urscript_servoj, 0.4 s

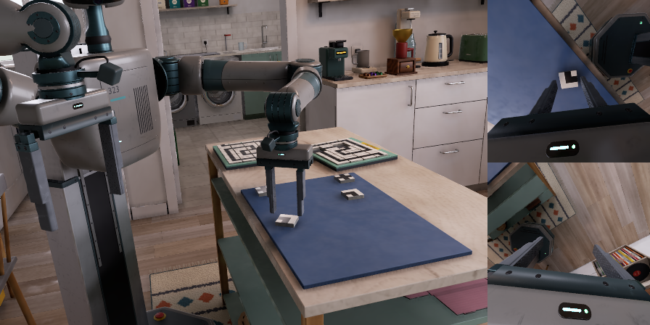R joints -7 114 17 123 -65 85 -143, 398 -451 258, 0 0 -100, 0 -100 0, 128. L joints 86 23 -93 108 -94 87 1, 524 49 48, -1 1 -100, -100 -10 1, 60. Torso joints 659. Base. Camera 913 -889 509, -45 84 -31, 89 45 -7
servoj([-0.1207, 1.9880, 0.2909, 2.1497, -1.1366, 1.4791, -2.4988]) # right
rq_move(0) # right
servoj([1.4980, 0.4071, -1.6266, 1.8857, -1.6431, 1.5245, 0.0091]) # left
rq_move(136) # left
set_torso([0.659])
set_base([0.000, 0.000, 0.0000])

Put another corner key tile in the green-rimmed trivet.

servoj([1.4921, 0.4044, -1.6293, 1.8877, -1.6573, 1.5157, 0.0048]) # left
set_base([0.000, 0.000, 0.0002])
